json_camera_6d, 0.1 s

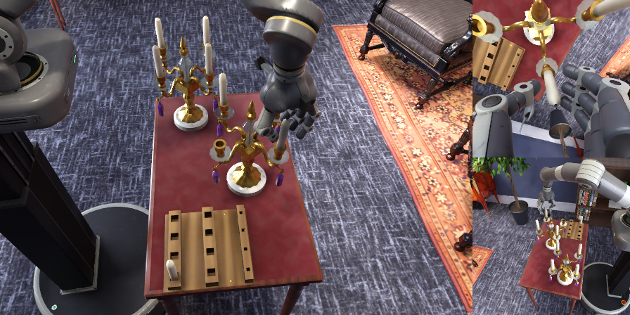R 111 -67 824, 6 55 83, 84 -48 26, 32, tips 0 -28 176, 30 26 178, 0 27 178, -30 26 178. Base. Camera 917, 2 -63 -78
{"arm": {"position": [0.111, -0.067, 0.824], "rotation": [-0.539, -0.686, 0.490, 0.841, -0.477, 0.257], "gripper": 0.032, "thumb": [0.000, -0.028, 0.176], "index": [0.030, 0.026, 0.178], "middle": [0.000, 0.027, 0.178], "ring": [-0.030, 0.026, 0.178]}, "base": [0.000, 0.000, 0.000]}

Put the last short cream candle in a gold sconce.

{"arm": {"position": [0.111, -0.089, 0.797], "rotation": [-0.539, -0.686, 0.489, 0.841, -0.476, 0.258], "gripper": 0.032, "thumb": [0.000, -0.029, 0.176], "index": [0.030, 0.026, 0.178], "middle": [0.000, 0.027, 0.178], "ring": [-0.030, 0.027, 0.178]}, "base": [0.000, 0.000, 0.000]}
